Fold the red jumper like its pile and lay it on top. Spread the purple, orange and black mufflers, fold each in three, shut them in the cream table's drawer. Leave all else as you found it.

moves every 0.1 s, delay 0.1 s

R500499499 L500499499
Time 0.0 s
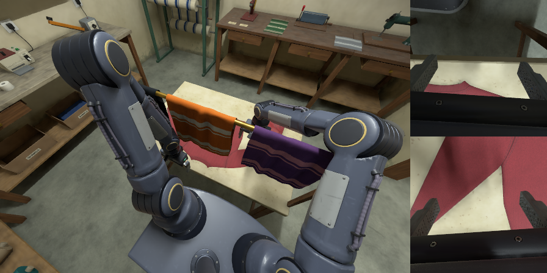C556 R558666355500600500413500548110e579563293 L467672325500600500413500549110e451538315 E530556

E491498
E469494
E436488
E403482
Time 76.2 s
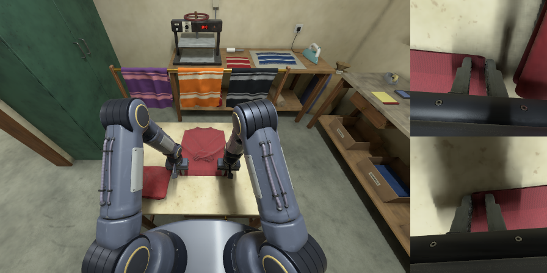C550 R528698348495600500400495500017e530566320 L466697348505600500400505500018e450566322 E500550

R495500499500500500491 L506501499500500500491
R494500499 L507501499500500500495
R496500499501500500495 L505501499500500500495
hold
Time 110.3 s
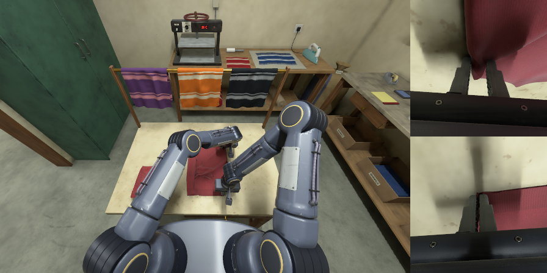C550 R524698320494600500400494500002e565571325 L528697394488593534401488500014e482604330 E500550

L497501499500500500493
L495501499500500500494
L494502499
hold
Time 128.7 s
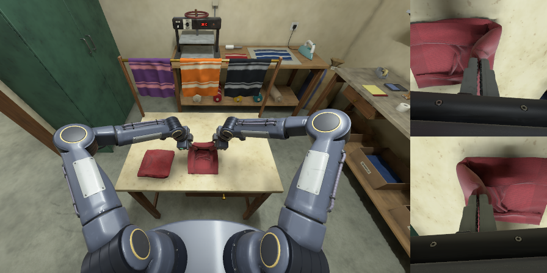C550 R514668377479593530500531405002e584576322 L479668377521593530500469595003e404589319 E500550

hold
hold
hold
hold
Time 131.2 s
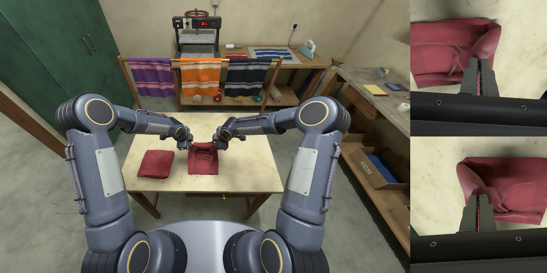C550 R514668377479593530500531405002e567560317 L479668377521593530500469595003e433559314 E500550

Re477490496
Re478491496
Re480493496
Re480494497
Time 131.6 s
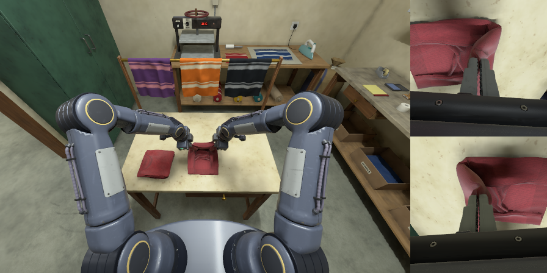C550 R515668377479593530500531405002e560557316 L479668377521593530500469595003e433559314 E500550

Re481495497
Re482496497
Re482497497
Re482497497
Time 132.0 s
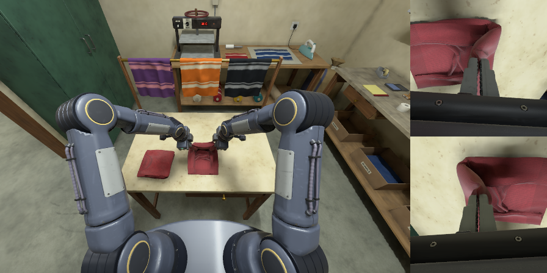C550 R515668377479593530500531405002e550554313 L479668377521593530500469595003e433559314 E500550

R500499498501500500500e483497497 L500499498501500500500
R499501495503500500500 L499501495503500500500
R500503491506500500500 L499503491506500500500
R500505487509500500500 L500505488509500500500
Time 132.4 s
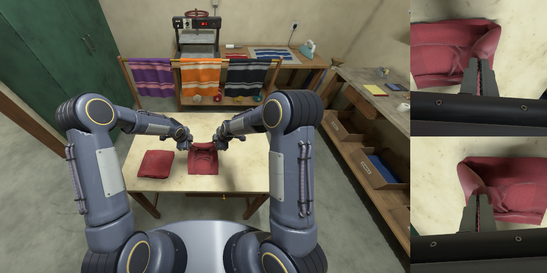C550 R514669376479592533500534406002e545552311 L479669375521592533500466594003e435557313 E500550

R500507485511500500500 L500507485511500500500
R500508484512500499500 L500509483511500500500
R500509485511500499500 L500509484511500500500
R500510485511500500500 L499509486511500500500
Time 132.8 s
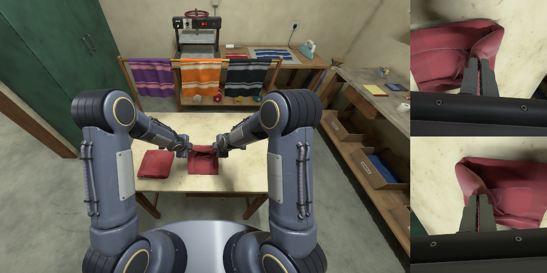C550 R514672370479586547500548412002e541552310 L479673369521586546500453588003e461552309 E500550

R500511486510500500500 L499508488511499500500
R499512486510500500500 L499510488511499500500
R499512486510500500500 L499512488510500501500
R499513487509500500500 L499514488510500500500
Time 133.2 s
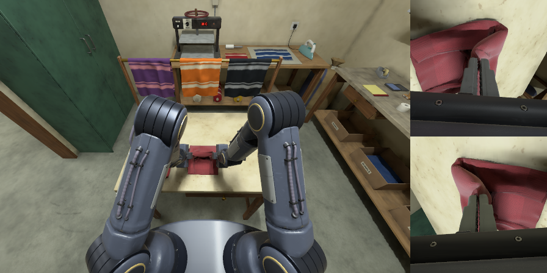C550 R514677364479578559500560420002e535556314 L478677364521578559500440580003e484559308 E500550

R500514488509500500500 L499514488510500500500
R500515488509500500500 L499515488509500500500
R500516489508501500500e488527516 L500516490508500500500
R500516491508501500500e495529518 L500517491507500500500
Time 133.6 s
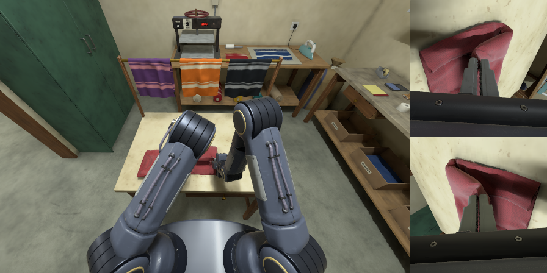C550 R514684359479570569500570429002e528566320 L478684360521570569500430571003e496573310 E500550

R500516492507500500500e501529519 L500516492506500500500
R500513493505499500500e504525516 L500513493505500500500
R500509496503500500500e503517510 L500508495504500500500
R499504498502500500500e503509505 L500504497
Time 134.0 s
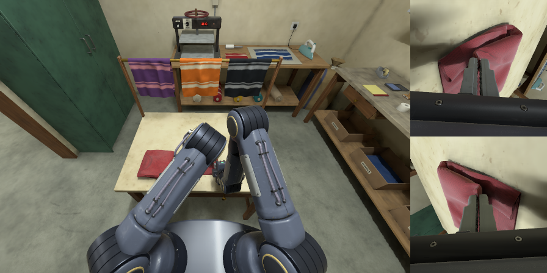C550 R514690356479564574500576435002e529576326 L478690357521564574501424565003e501584312 E500550

hold
R500499499
hold
hold
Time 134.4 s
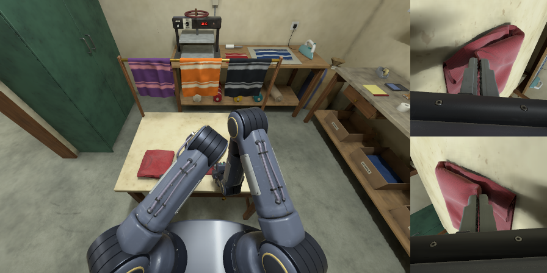C550 R514690356479563575500577436002e530577326 L478690356521563575500423564003e502584312 E500550

hold
hold
R500500499
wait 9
Le491496506
Le476490514
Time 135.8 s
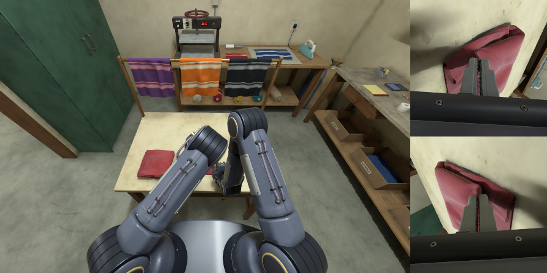C550 R514691356479563575500577436002e530577326 L478691356521563575500423564003e500583313 E500550

Le465487519
Le460488520
Le460490518
Le464493515
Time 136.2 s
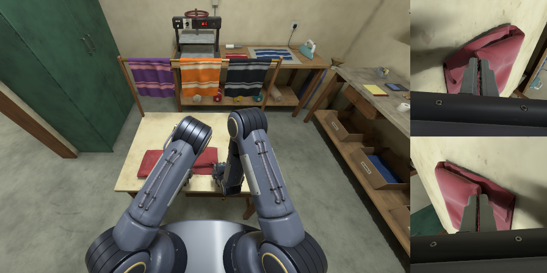C550 R514691356479563575500577436002e530577326 L478691356520563575500423564003e489579319 E500550

hold
hold
hold
hold
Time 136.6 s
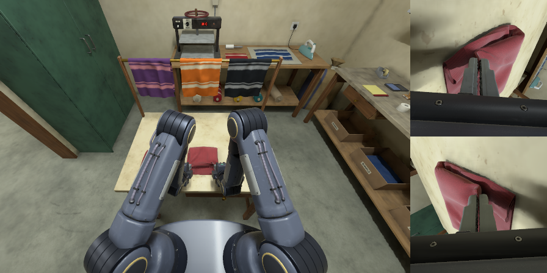C550 R514691356479563575500577436002e530577326 L478691356521563575500423564003e480578323 E500550

R500502498 L500502497
R500504496 L500504496
R500504495 L500504495
R500502495500500500510 L500502496500500500510
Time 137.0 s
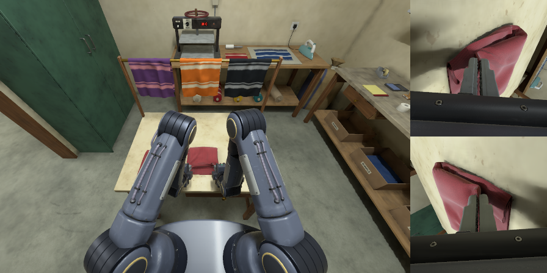C550 R514692355479563575500577436002e529579327 L478692355521563575500423564003e481579323 E500550

R500499498 L500499498500500500509
R500497501500500500520 L500497501500500500519
R500495503 L500495503
R500494503 L500494503
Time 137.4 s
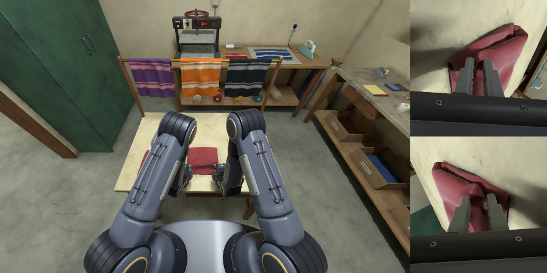C550 R514692356479563575500577436022e529578327 L478692356521563575500424564012e480578323 E500550

R500494497 L500494497
R500496490 L500496490
R499496486 L500496486
R499495485 L500495484
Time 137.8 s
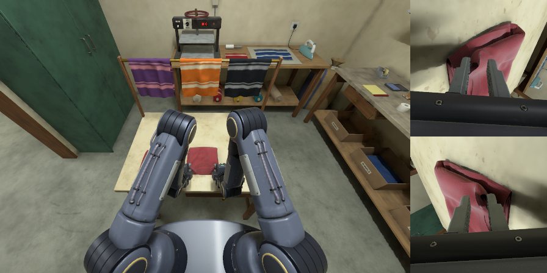C550 R514690353479563575500577436022e528577326 L478690353520563575500423564022e481577322 E500550

R500491485 L500491485
R500486487 L500486487
R500480490 L500480490
R500476493 L500476493
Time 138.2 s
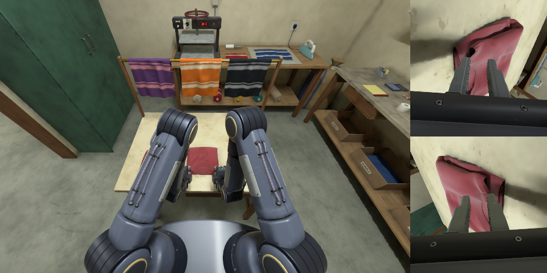C550 R514684348479563575500577436022e528572323 L478684348521563575500423564022e481572319 E500550

R500484496 L499484496
R500493498 L500493498
R500499500 L500499500
hold
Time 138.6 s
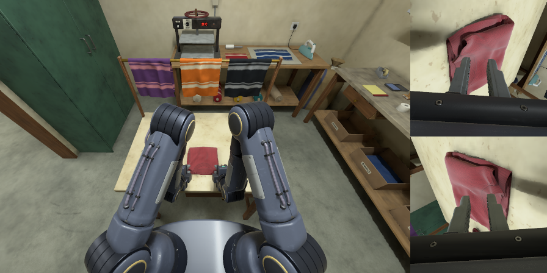C550 R514680347479563575500577436022e529567320 L478680347521563575500424564022e480567316 E500550

hold
hold
R502497504497500500503 L498497504497500499503
R505494509494500500507 L496495509494500499507
R506492514490500501500 L494492514490500499500
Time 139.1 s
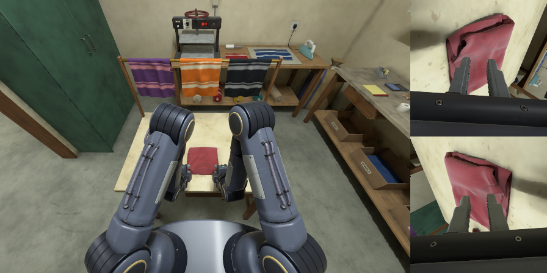C550 R514680348479564574500575434022e530566320 L478680348521564574500425566022e479566316 E500550

R507491517487499501512 L493490517487501500508
R507490519487499501500 L492490519487501500500
R508490520486500501505 L493491520486501499505
R506492520486500501500 L494493519486500499500
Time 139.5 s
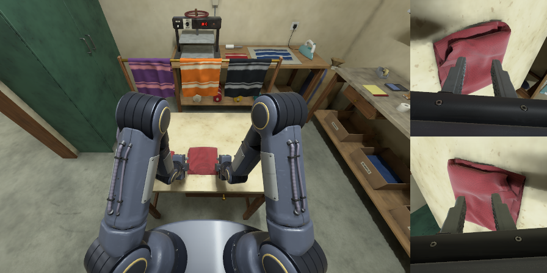C550 R517676356478577560500562421039e545553313 L475676356523577560500438579039e461553310 E500550

R505493520486499501504 L495493520486500500505
R504495520486499501500 L497495520486501500500
R503497521486499501504 L497497520486501500503
R501499521487499501500 L498499521487500500500
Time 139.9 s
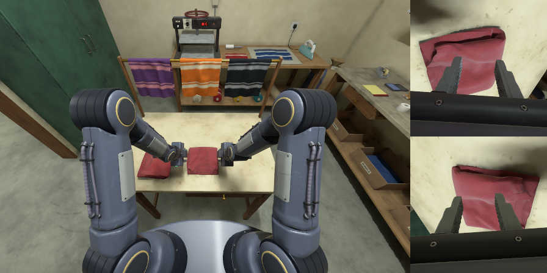C550 R519674365476587543500544410047e552552312 L473674365524587543500456590047e441553310 E500550

R501500521487500500503 L500499522487500500504
R500501520486500500500 L501500520486500500500
R499501521486500500504e495517515 L501501520486500500503
R499501522486500500500e493521517 L503502522486500500500
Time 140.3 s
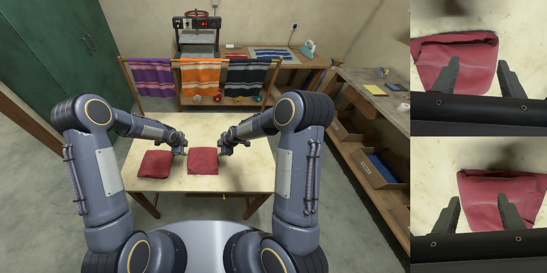C550 R520674375476594525500525403054e553558317 L473673375524594525500475597054e429563316 E500550

R498501522487500501503e493524519 L504502522486500500503
R497502522487500501500e493529521 L504502522487500500500
R496503522487500500503 L505503522487500500503
R496504523486500500500 L505504523487500500500
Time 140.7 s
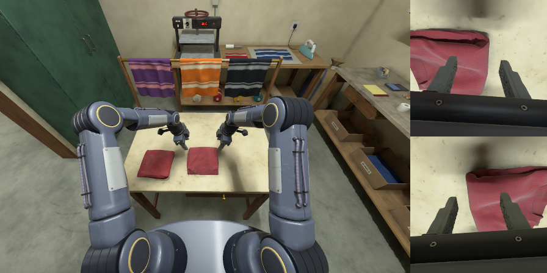C550 R518675385476597505500506400060e549569325 L474674385524597505500494600060e431575325 E500550

R495505523487500500500 L506504523487500500500
R495504518490500500500 L505504518490500500500
R496503512493500500500 L504503512493500500500
R498500505
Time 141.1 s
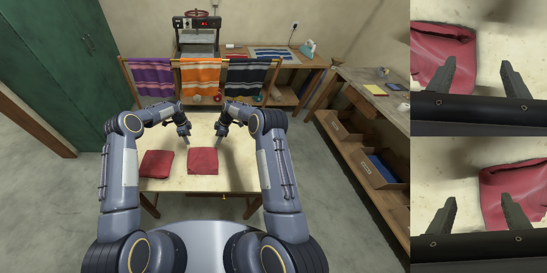C550 R516677393476596488500488401060e545585332 L476676393524596488500512599060e439590331 E500550

R500500501499500500503 L501500501499500500503
L500499499
hold
hold
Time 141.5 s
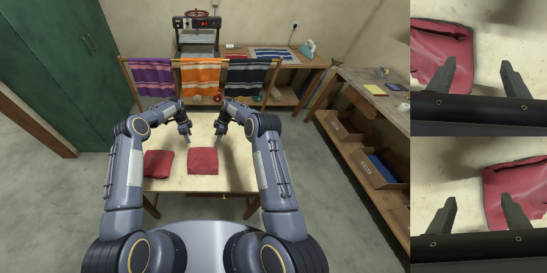C550 R516677395476596486500486401063e545587333 L477677394525596486500514599062e440592332 E500550

hold
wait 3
R500499498
hold
hold
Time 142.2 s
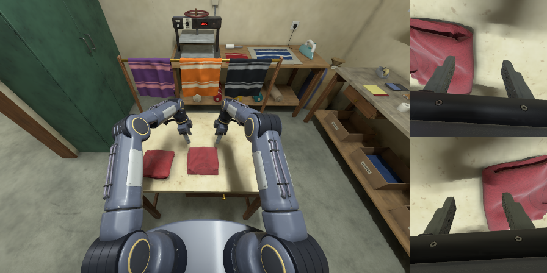C550 R516677394476596486500486401063e545587333 L476677394524596486500514599063e440592332 E500550

hold
R499502496499500500496 L502502497499500500496
R497505494497500501490 L503506494497500500491
R495509492495500501500 L505510492495500500500
R494512491494500500485 L507512491494500501485
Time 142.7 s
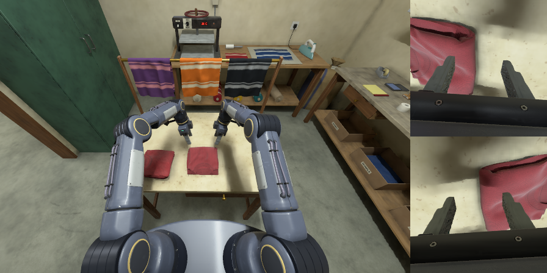C550 R515679393475595482500482402063e545589333 L478679393525595482500518598054e441594333 E500550

R493513490494500500500 L507513490494500501500
R493512490494500500497 L507512489494500500500
R494510492496500500500 L506510491495500500500
R496508494497500500500 L504508494497500500500
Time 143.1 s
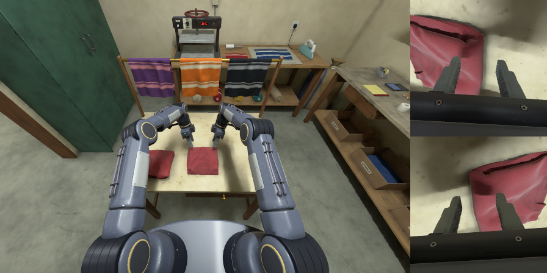C550 R512684389476594475500474403046e543594334 L480684390524594475500526597048e444599334 E500550

R498512495 L502512494
R500518495 L500518495500500500497
R500519496 L500519496500500500497
R501516498 L500516498500500500497
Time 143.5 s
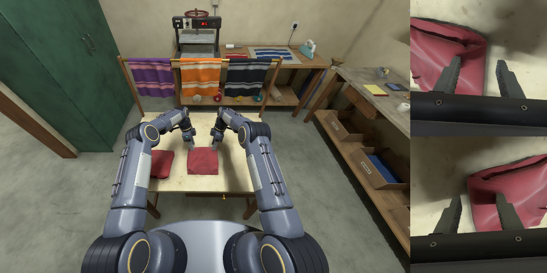C550 R511691388476593473500472404046e542600335 L481691388524593473500528596048e445604335 E500550

R501512499 L500512499
R501508499500500500494 L500509499500500500495
R500504498 L500504498
R500502496500500500488 L500502496501500500494
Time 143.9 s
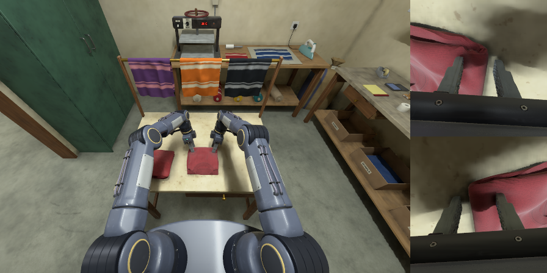C550 R512695388476593473500472404046e542603336 L481695388524593473500528596040e446607336 E500550

R500501495 L500502496
R500501496501500500488 L499502496500500500493
R500501497 L500502496
R500502496500500500492 L500503496501500500492
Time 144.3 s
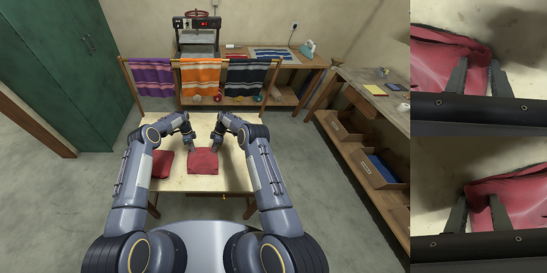C550 R511695387476593473500473404028e542602336 L481695387524593473500528596028e445606336 E500550

R500502496 L500503496
R500503496500500500492 L499504496501500500492
R500503495 L500504495
R501504494500500499491 L500505495500500500491
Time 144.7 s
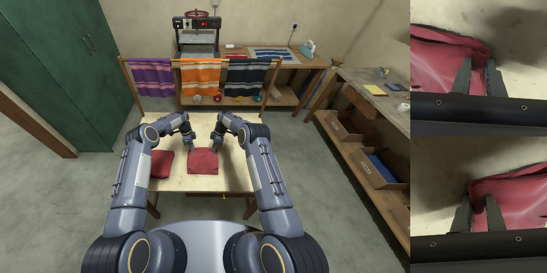C550 R511695386475593473500472404017e542601336 L481695386525593473500527596018e444605336 E500550

R500505492500500499491 L500506493500500500491
R500506491500500500493 L500507491500500500493
R500506492500500500493 L499507491500500501493
R501506494500500500494 L500507493500500501494
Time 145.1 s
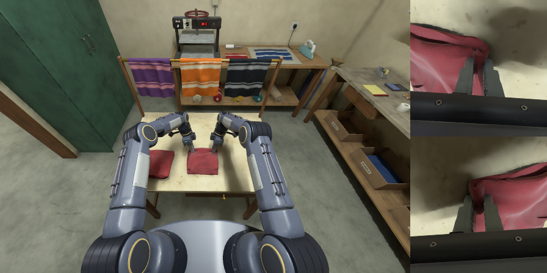C550 R511695385475593474500473404012e543598336 L481695385525593474500527596012e443603335 E500550

R501506495499500499494 L500507495499500500494
R500506495499500499494 L500507495499500500494
hold
hold
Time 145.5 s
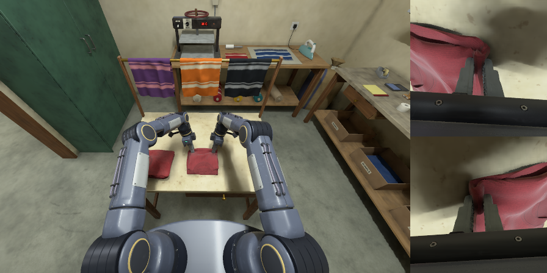C550 R511695384476593474500473404012e543598336 L481695385525593474499527596011e442602335 E500550

R501500495 L500501494500501501500
R501493494500500500500 L500494493
R500486492501500500500 L500486492501500500500
R500479490502500500500 L500480491502500500500
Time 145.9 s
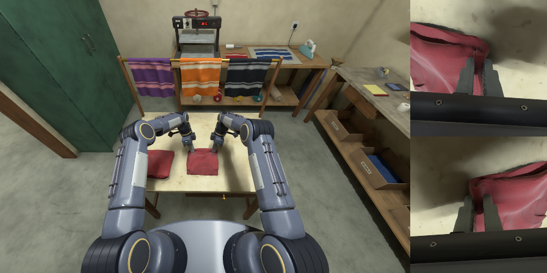C550 R512692382475594474500474404011e544593334 L481692382524594474500526596010e441598334 E500550

R500476488503500500500 L500477489503500500500
R500477486504500500500 L500477486504500500500
R500479483504500500500 L500479483504500500500
R500481481503500500500 L500480481503500500500
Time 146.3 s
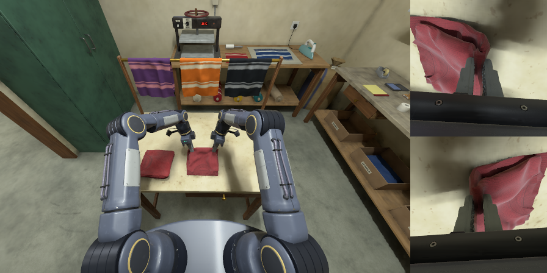C550 R512683377475595480500479402011e546579330 L481683377524595480500521598010e437585330 E500550

R500481480503500500500e500471486 L500481480503500500500
R499481479503500500500 L500481479504500500500
R500481479504500499500 L499481480504501500500
R500481480504500499500 L500481480503500500500
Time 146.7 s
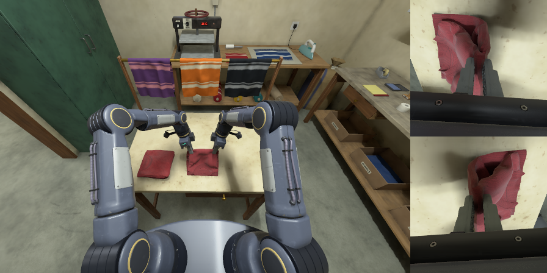C550 R511675369476596485499484401011e546566323 L481675369524596485500516599010e433573324 E500550

R500480481503499500500 L500480481503500500500
R500480481503499500500 L500480481504500500500
R500480481504500500500 L500480482504500500500
R500480481504500500500 L500480481504500500500
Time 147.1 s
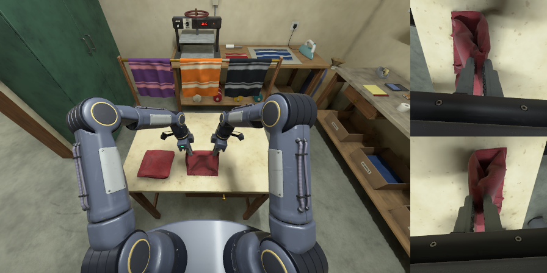C550 R511667361476597490500490401011e548556315 L481667361524597490500510599010e431562316 E500550

R501480483504500500500 L500479482504500500500
R500479485504500500500 L500479485504500500500
R500477488504500500500 L500477488503500500500
R500476490503500500500 L500477491503501499500
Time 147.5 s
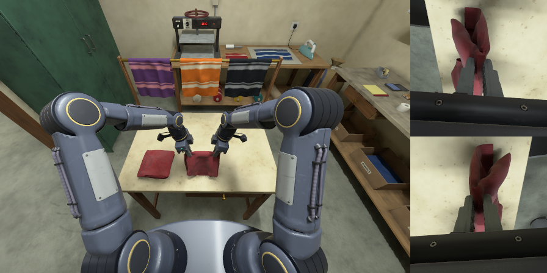C550 R511658355476597496500496400011e551547306 L481658355524597496500505600010e429554308 E500550

R500476493502500500500 L500476493
R500475494502500500500 L500475493502500500500
R500474495 L500473494
R500474495502500500500 L500474495502500500500
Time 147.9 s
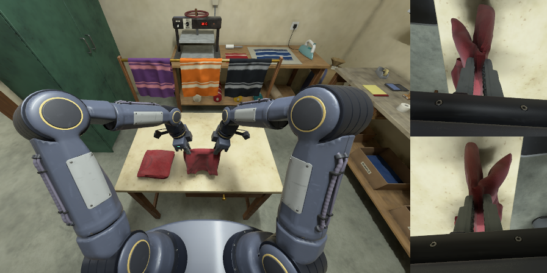C550 R511647353476597499500499400011e553542298 L481647353524597498500502600010e427548301 E500550

R500479497 L500479498
R500485498 L501484499501500500500
R500492499 L501491499
L500497499
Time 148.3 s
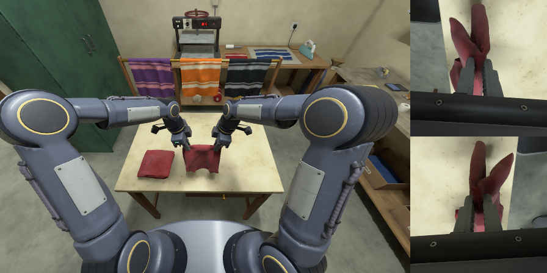C550 R511641352476597500500500400011e555539294 L481641352524597500500500600010e427545297 E500550

R501499499
hold
hold
hold
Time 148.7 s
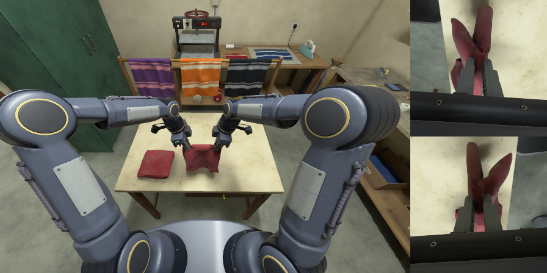C550 R512641352476597500500500400011e555539294 L481641352524597500500500600010e427545297 E500550

hold
hold
R500499499501500500500
hold
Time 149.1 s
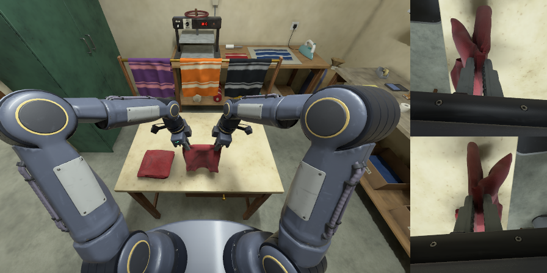C550 R512641352476597500500500400011e555539294 L481641352524597500500500600010e427545297 E500550

hold
hold
hold
hold
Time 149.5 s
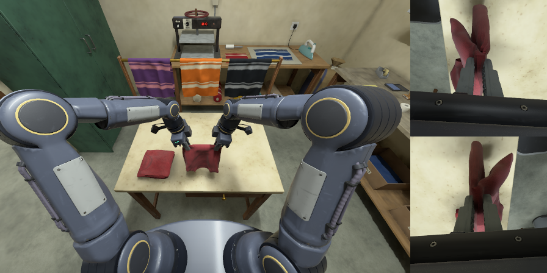C550 R512641352476597500500500400011e555539294 L481641352524597500500500600010e427545297 E500550

hold
hold
hold
hold
